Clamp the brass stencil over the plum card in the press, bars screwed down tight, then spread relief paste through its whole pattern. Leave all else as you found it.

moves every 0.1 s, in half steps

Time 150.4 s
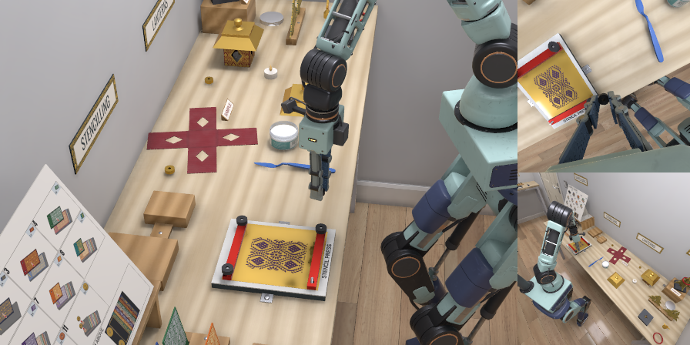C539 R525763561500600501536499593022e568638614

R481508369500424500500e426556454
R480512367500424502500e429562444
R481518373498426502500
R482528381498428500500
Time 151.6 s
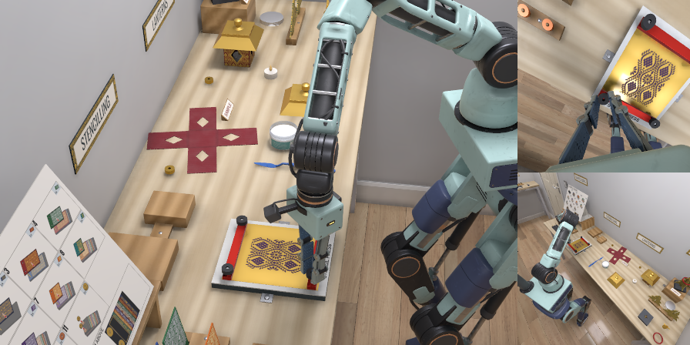C539 R520774517500600500444500583022e545664591

hold
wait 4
R500500502
R500502502
R500506500
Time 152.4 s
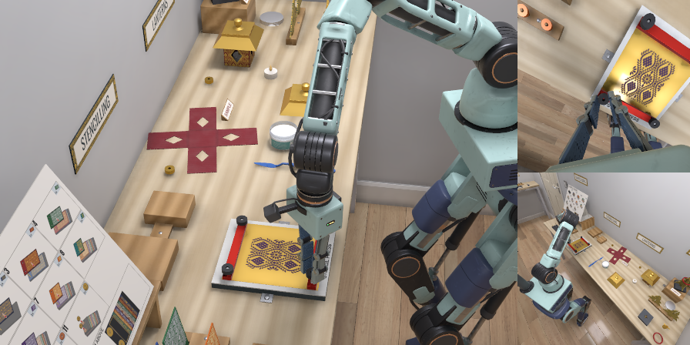C539 R520774517500600500444500583022e545664591

R500508500
R500510500
R500510500
R500508500
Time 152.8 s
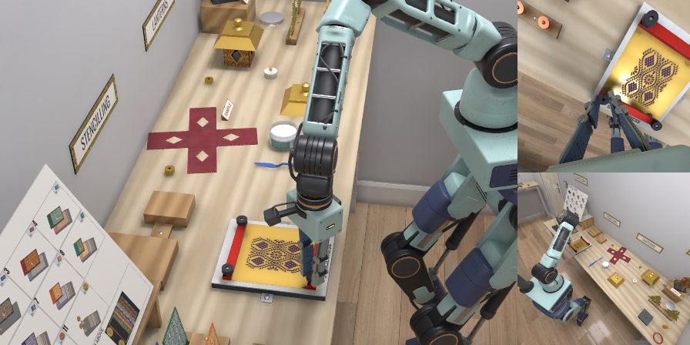C539 R520776517500600500444500583022e544665591

R500504500
R500502500
R500502500
hold
hold
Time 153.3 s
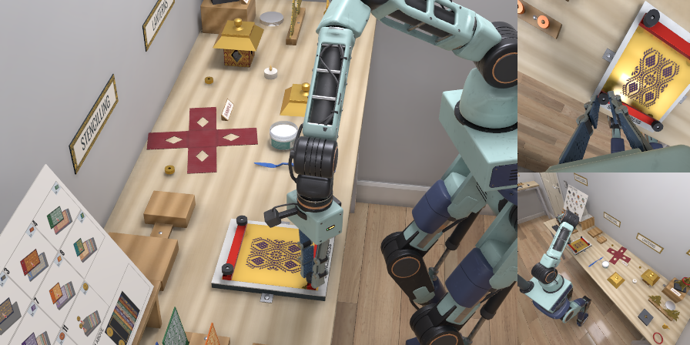C539 R520777517500600500444500583022e544665591

R500502500500550500500
R500502500500600500500
R500502500500616500500
R500502500500616500500
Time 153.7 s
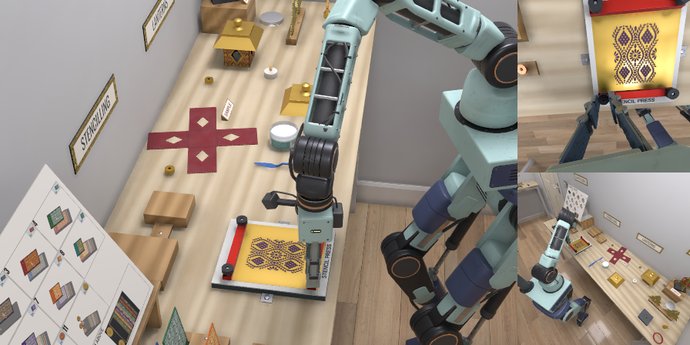C539 R520777517500600500511500599022e547661587

R498502500500618500500
R498502502500616500500
R498502502500618500500
R498502502500620500500e523484473
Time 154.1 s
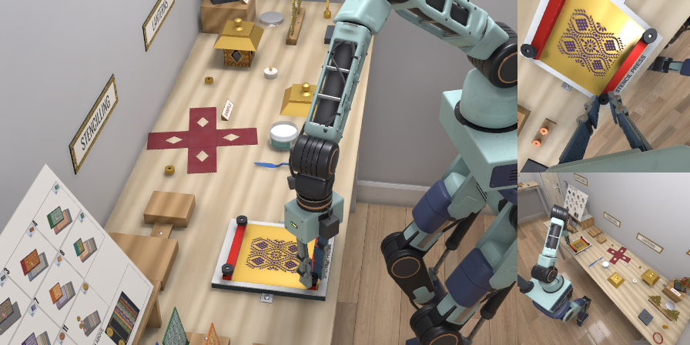C539 R520777517500600500584500554022e553657581

R498502502500618500500
R498502502500618500500
R498502502502618500500
R500502502502618500500
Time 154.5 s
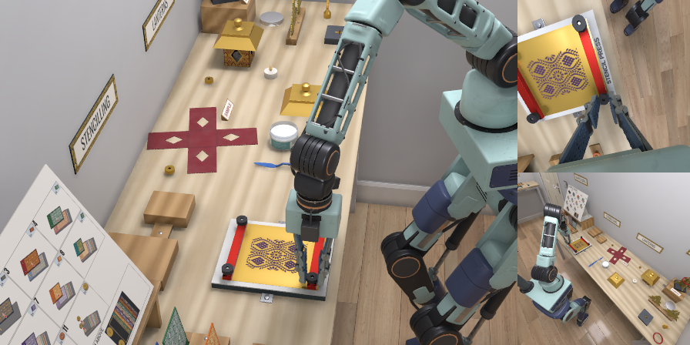C539 R519777517500600500595500468022e558653575

R500502502502618500500
R500502502500616500500
R500502504500616500500
R500502504500618500500
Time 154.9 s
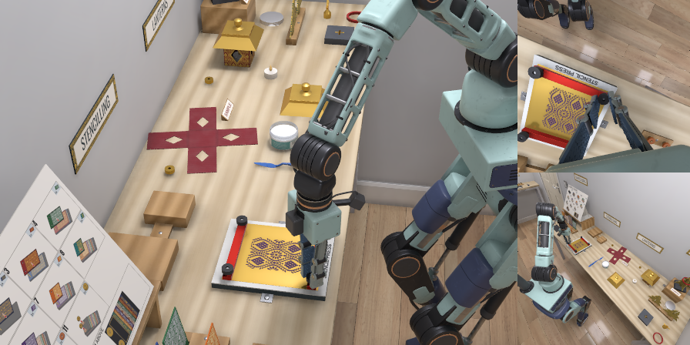C539 R519777517500600499535499407022e564651569

R500502502502620500500
R500500502502620500500e521498473
R500500502500618500500
R500500502500618500500
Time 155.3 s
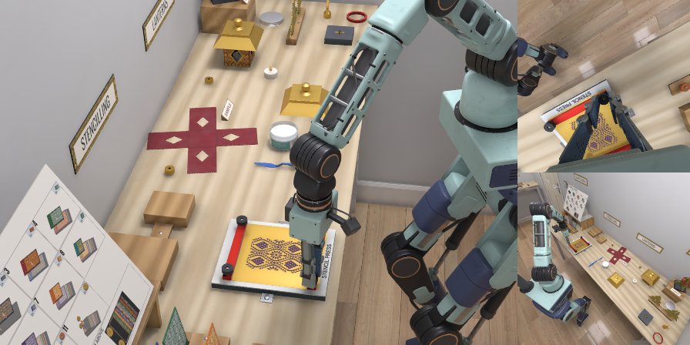C539 R519777517500600500450500414022e569651563

R500500502500618500500
R500500502500620500500
R500500502500616500500
R500500502500610502510
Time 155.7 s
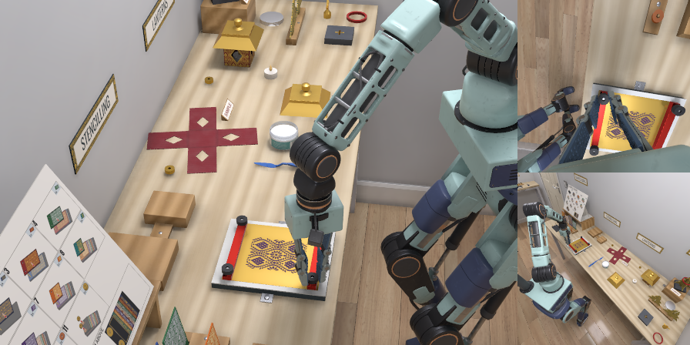C539 R519777517500600499403500475022e575651556

R500500502502568502500
hold
R502502498500502500500
R502500498500492500500
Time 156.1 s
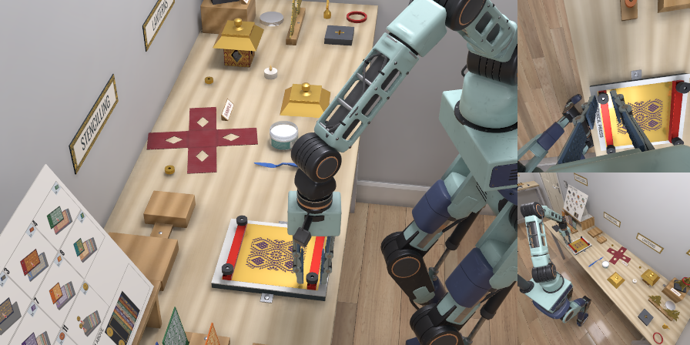C539 R520777517500600500400500505032e577652554

R500500498500450500500
R500500498500406500500
R498500500500388500500
R500500500502382500500
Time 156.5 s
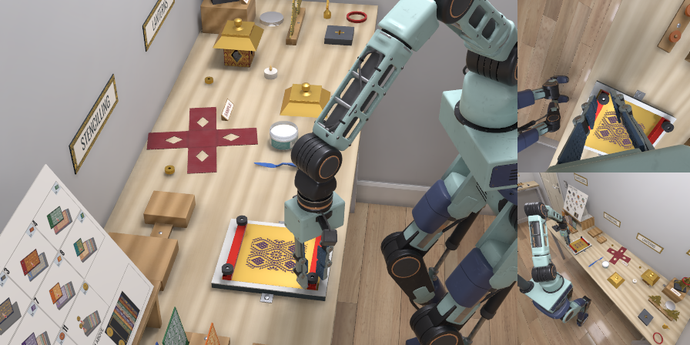C539 R519777517499600500420500440032e574651558

R500500500502382500500
R500500500500382498500
R500500502500382498500
R500500502500382500500
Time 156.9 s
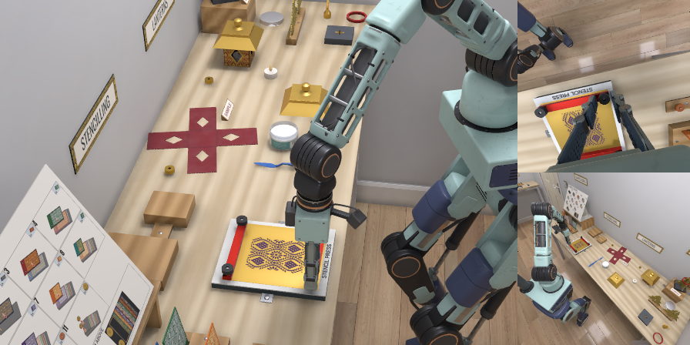C539 R519777517500600500485500401032e568651564

R502500500500382500500
R500502500502384500500
R500502500502382500500
R500500500500382500500
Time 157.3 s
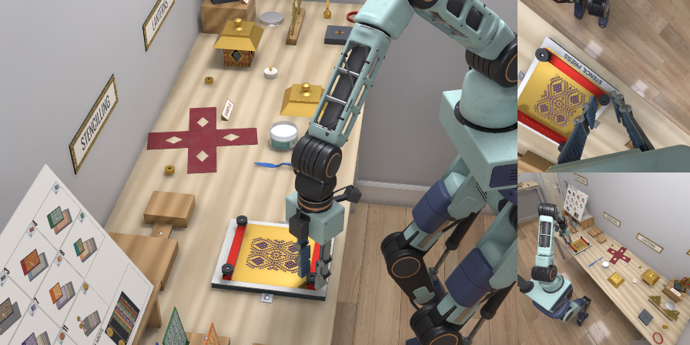C539 R520777517499600500576501435032e563652570

R500498500500382500500
R500500500502382500500
R500502498502382500500e468518534
R500502500500382498500
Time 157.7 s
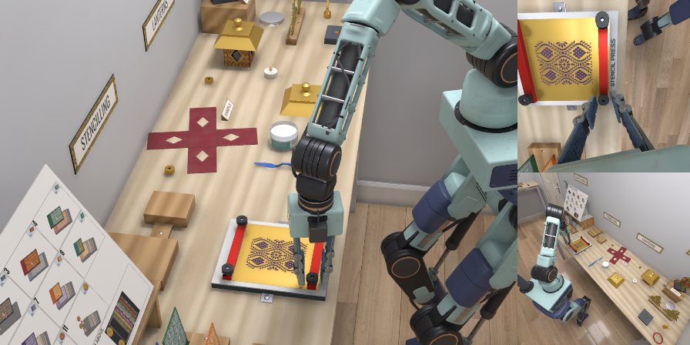C539 R520777517499600500598501518032e557654577

R498500500500382498500
R500500500500384500500
R500500500500382500500
R500500500500384500500
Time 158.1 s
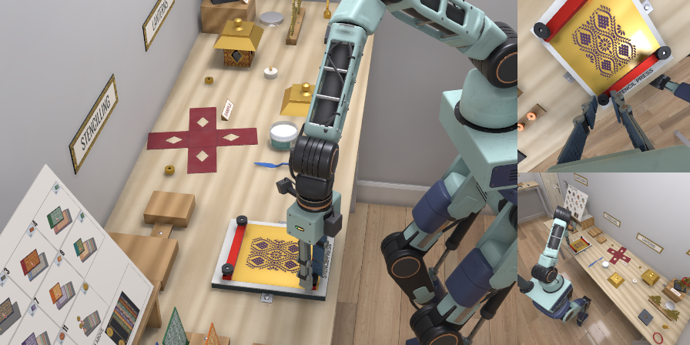C539 R520777517500600500557500582032e551658584

R500500500500382500500
R500500500500392500485
R500500500502432500500
R500500500500476500500
